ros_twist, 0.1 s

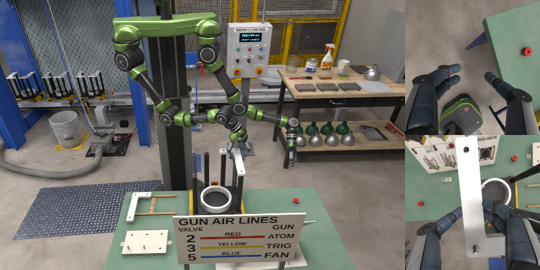R 561 255 328, 34 -8 -94, -19 -98 1, 30, tips 0 -23 144, 12 24 146, -12 24 146. L 425 673 105, 32 9 -94, 77 -61 20, 43, tips 0 31 145, 12 -30 146, -12 -30 146. Base. Camera 1596 -158 1221, -81 18 -56, 23 97 -2

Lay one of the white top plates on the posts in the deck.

right_twist: {linear: {x: -0.002, y: 0.002, z: -0.004}, angular: {x: 0.00, y: 0.00, z: 0.00}}
right_gripper: {position: 0.015}
right_thumb: {thumb_x: 0.000, thumb_y: 0.000, thumb_z: 0.000}
right_index: {index_x: 0.000, index_y: 0.000, index_z: 0.000}
right_middle: {middle_x: 0.000, middle_y: 0.000, middle_z: 0.000}
left_twist: {linear: {x: 0.000, y: 0.000, z: 0.000}, angular: {x: 0.00, y: 0.00, z: 0.00}}
left_gripper: {position: 0.044}
left_thumb: {thumb_x: 0.000, thumb_y: 0.000, thumb_z: 0.000}
left_index: {index_x: 0.000, index_y: 0.000, index_z: 0.000}
left_middle: {middle_x: 0.000, middle_y: 0.000, middle_z: 0.000}
cmd_vel: {linear: {x: 0.000, y: 0.000}, angular: {z: 0.00}}
